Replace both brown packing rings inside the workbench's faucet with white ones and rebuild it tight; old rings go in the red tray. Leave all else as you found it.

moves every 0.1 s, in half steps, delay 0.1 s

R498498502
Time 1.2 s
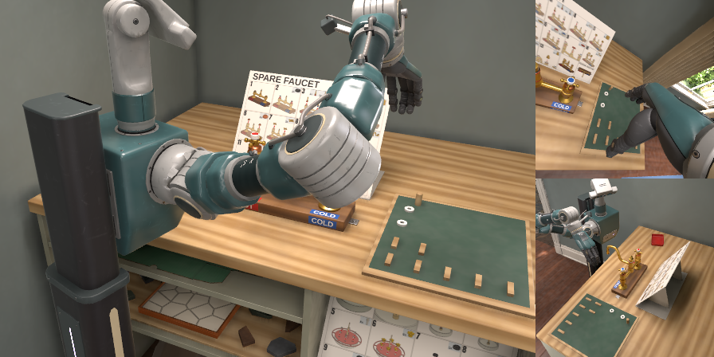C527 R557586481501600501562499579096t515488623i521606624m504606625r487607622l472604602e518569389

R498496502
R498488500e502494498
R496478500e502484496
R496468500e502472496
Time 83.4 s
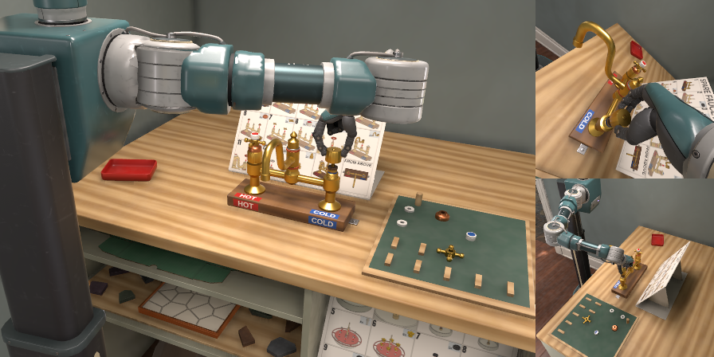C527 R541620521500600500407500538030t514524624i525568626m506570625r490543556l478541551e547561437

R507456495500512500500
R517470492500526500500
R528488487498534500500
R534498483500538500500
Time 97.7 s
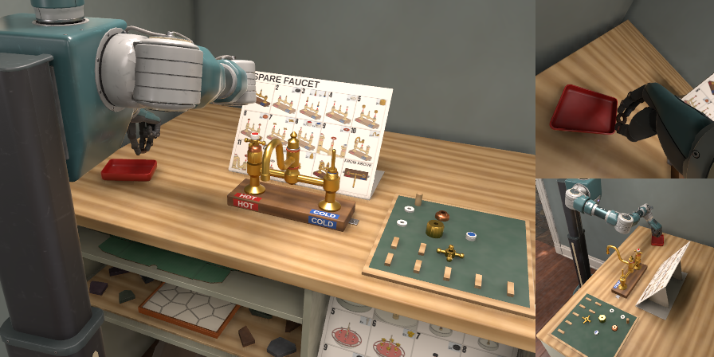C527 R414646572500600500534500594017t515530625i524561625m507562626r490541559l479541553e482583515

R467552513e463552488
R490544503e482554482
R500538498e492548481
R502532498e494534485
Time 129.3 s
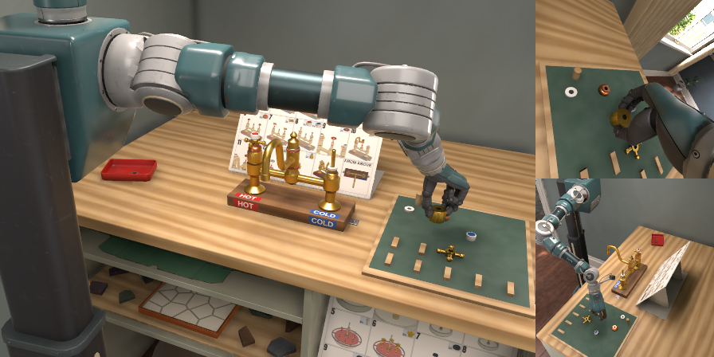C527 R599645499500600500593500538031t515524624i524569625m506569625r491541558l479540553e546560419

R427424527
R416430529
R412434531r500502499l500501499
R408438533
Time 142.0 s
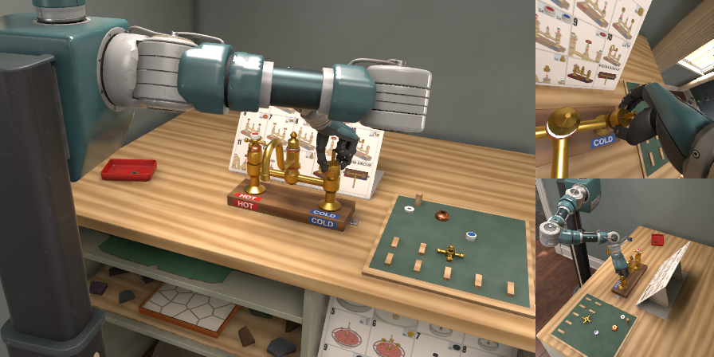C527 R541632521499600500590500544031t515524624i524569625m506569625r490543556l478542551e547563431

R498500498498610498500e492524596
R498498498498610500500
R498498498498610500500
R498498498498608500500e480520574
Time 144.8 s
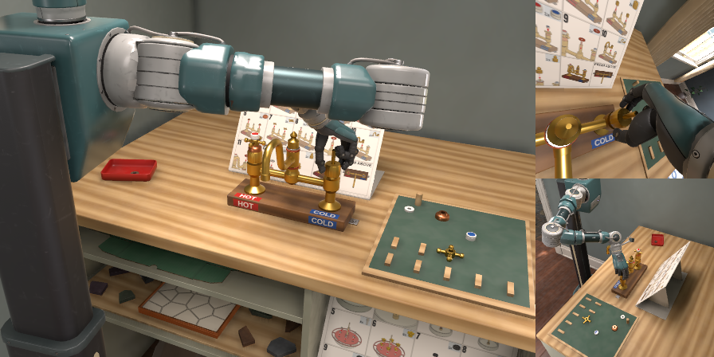C527 R541632520500600499584501555042t515518624i524575625m506575625r490540566l479539560e547564433

R496498498502408502500
R498498500502416502500
R500498500502424502500
R500498500502434502500
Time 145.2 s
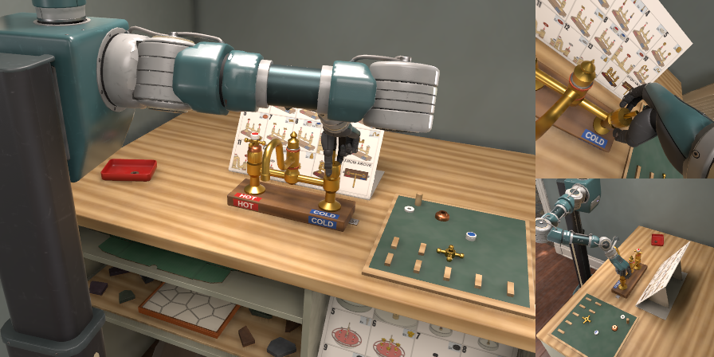C527 R541632520501600499532501595042t515518624i524575625m506575625r490540566l478539560e546559420

R498498500502438502500
R498498500502438502500
R498498500502436500500
R498498500502434500500
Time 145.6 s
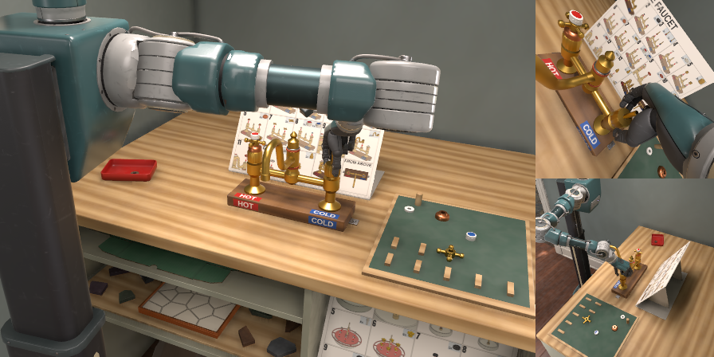C527 R541632520500600499480501598042t515518624i524575625m506575625r490540566l478539560e546559420

R496498500500430500500
R496498500500420502500
R496498500502408502500e507514563
R498496500502398502500
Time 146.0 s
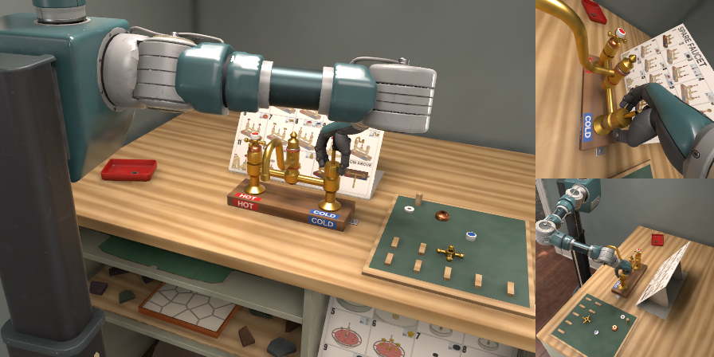C527 R541632520500600500429500571042t515518624i524575625m506575625r490540566l478539560e547562429

R498496500500392500500
R496500498500390500500e495518602
R496498498500390500500
R498496498500390500500
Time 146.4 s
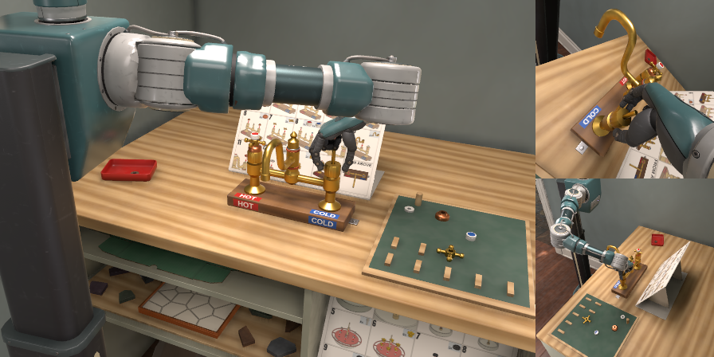C527 R541632521499600501400499509042t515518624i524575625m506575625r490540566l478539560e547565444

R498498498498390498500
R498498498498390498500e478500580
R498498498498388498500
R498498498498388498500
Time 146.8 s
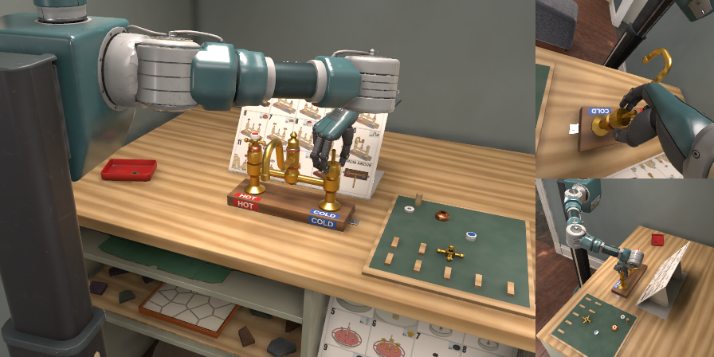C527 R541632521499600501432500427042t515518624i524575625m506575625r490540566l478539560e542566465

R498500498498394498500
R498500498498430498500e494490521
hold
hold
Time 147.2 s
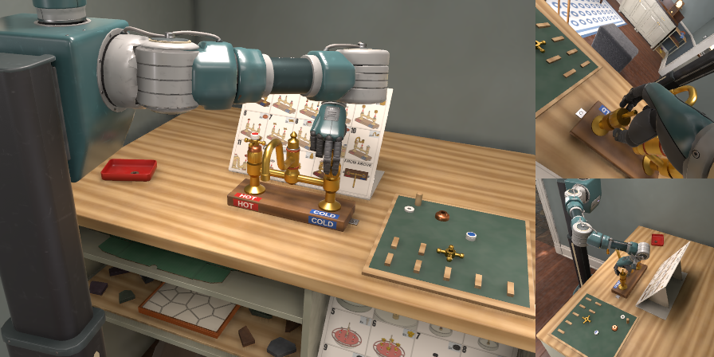C527 R541632521499600500477500403042t515518624i524575625m506575625r490540566l478539560e540564469

R498498498500500498500
hold
Rt500503500i500498500m500498500
Rt500505500i500495500m500495500
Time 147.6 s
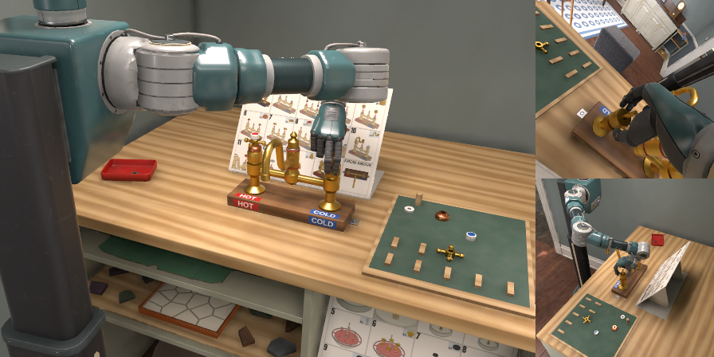C527 R541632520500600500477500403041t515518624i524575625m506575625r490540566l478539560e540564469

Rt500505500
Rt500505500i500495500m500495500
Rt500499500i500495500m500495500
Rt500502500i500499500m500499500
Rt501510498i499497499m500497498r500500499l500500499
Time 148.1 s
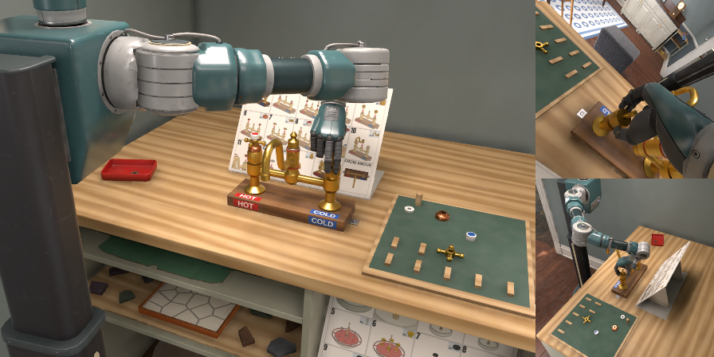C527 R541632520500600500477500403034t515521625i524569626m506570626r490540566l478539560e540564469

Rt502517496i499495498m500494497r500500497l501500497
R498498500500504500500t502519495i499493498m500493497
R498498498500540500500i499491498m500491497r500500497l501501497
R496498498500582500500r500500497l501501497
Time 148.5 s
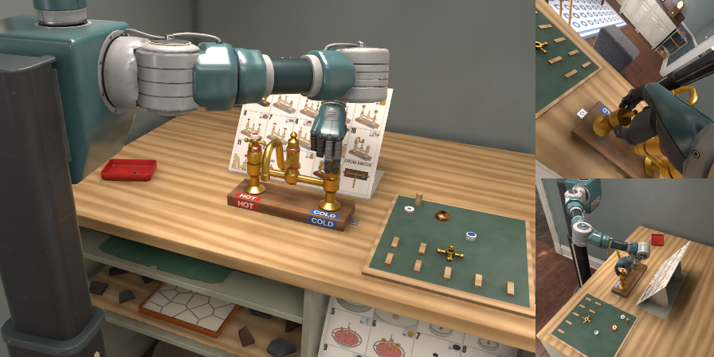C527 R541632521500600500473500404031t515524624i524570625m506570625r490540563l479539557e540564469

R496498498502604498500
R496498498502610498500r500500497l500500498e517502456
R496500498500610500500
R496500498500610500500r500501497l500500498
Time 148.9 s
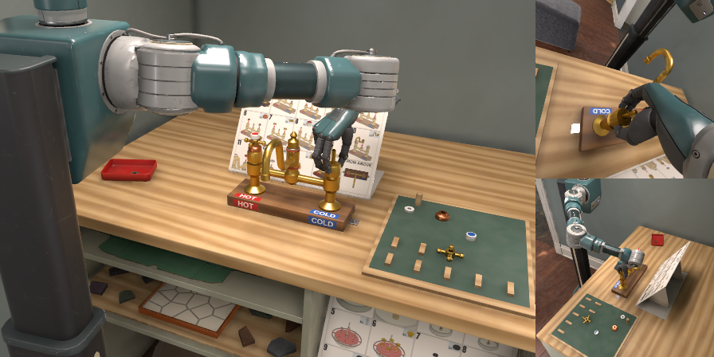C527 R541632520500600500414500449031t515524624i524569625m506570625r490540560l479540554e543566462

R496500498500610500500
R496500498502610498500
R496500498502610498500r499501499l500501499
R496500498500608498500
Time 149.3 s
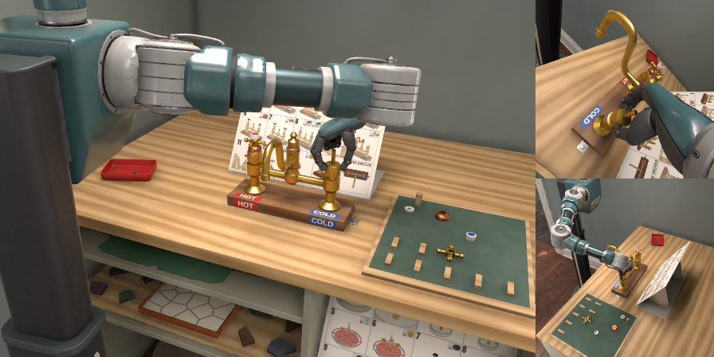C527 R541632520500600500404500528031t515524624i524569625m506569625r490541557l479540552e547565444

R496500500500602500500
R496500500500596498500m500492498r500501499l500501499
R496500498500588498500
R496500498502576498500
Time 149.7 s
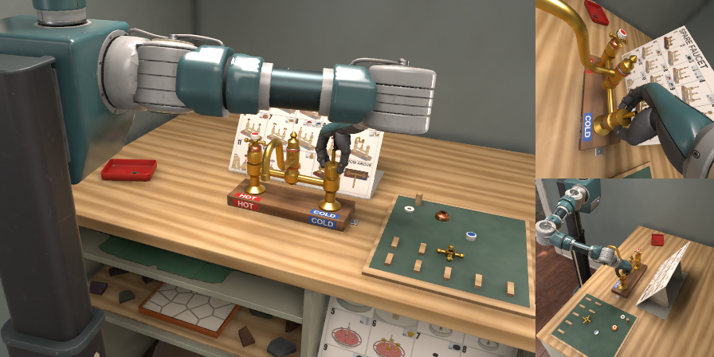C527 R541632520500600499454501589031t515523624i524569625m507569625r490542556l478541551e546561423

R496500498502568500500
R496500498500564500500
R496500500498564500500
R496500500498566500500
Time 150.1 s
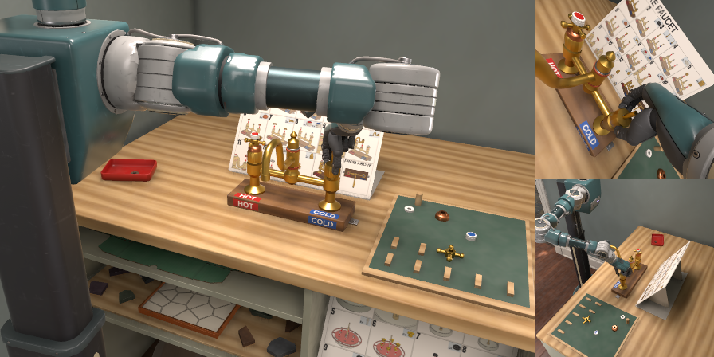C527 R541632520500600500500500600031t514523624i524569625m507570625r490542556l478542551e545559418

R496500498500566498500
R496502498500572498500
R498500500498580500500
R498500500498586500500
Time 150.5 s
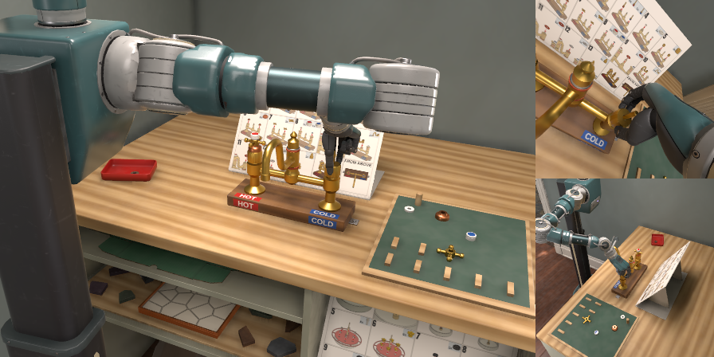C527 R541632520499600500551500586031t514524624i524569625m507570625r490542556l478542551e546560421

R498500498498596498500
R498500498498606498500e509514587
R498500498498612498500
R498498498496612498500
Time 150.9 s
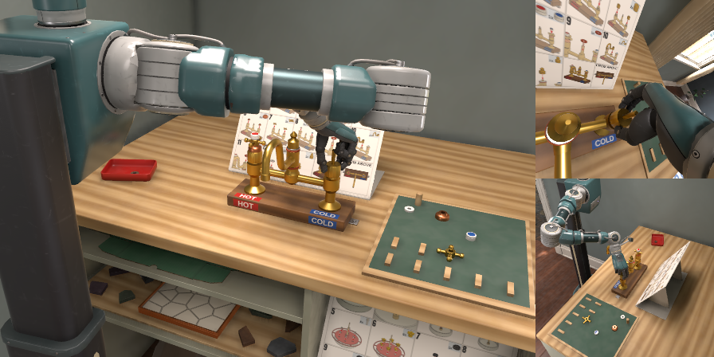C527 R541632521500600501596500529031t514524624i524569625m507570625r490542556l478542551e547564438

R498500498496612500500t504517496i499493498m499491497r500501500
R498500498496612500500
R498498498498612500500e482520581
R498498498498600500500
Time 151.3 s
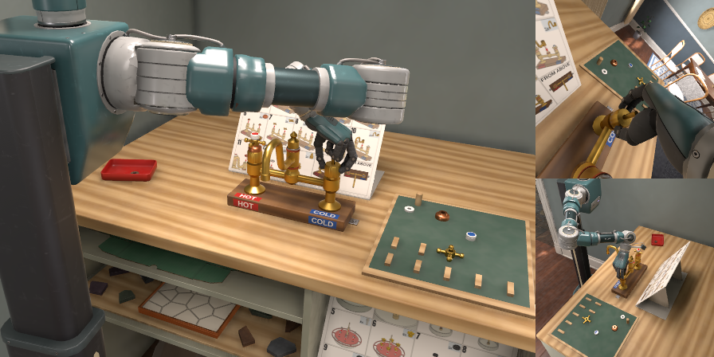C527 R541632521500600501587501450031t515523624i524569625m506569625r490543556l478542551e544569456

R496498498496562500500
hold
R496498498498504502500
Rt502512498i499495500m500494499
